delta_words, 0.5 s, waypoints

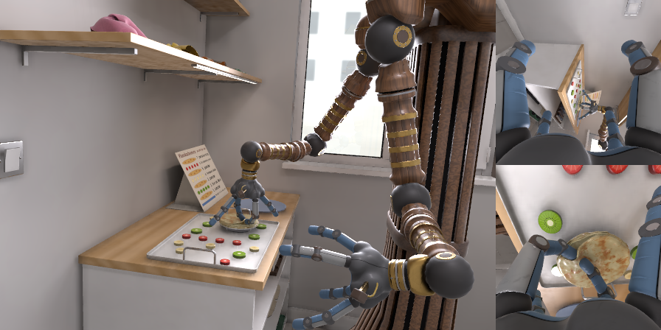R 13 467 1527, -4 100 6, -53 -7 85, 13, tips 0 -17 163, 145 0 159, 0 17 163, -146 0 157. L 152 369 842, -83 25 49, -51 -67 -53, 195, tips 0 110 179, 110 0 179, 0 -110 179, -110 0 179. Base. Camera 512, 1 16 99, 100 -5 0

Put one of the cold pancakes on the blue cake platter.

R right 2 down 1 near 3 tipnear 1 close 13t500510500i502500498m500490500r500500500 L right 0 tipaway 0m500500500 B500500500
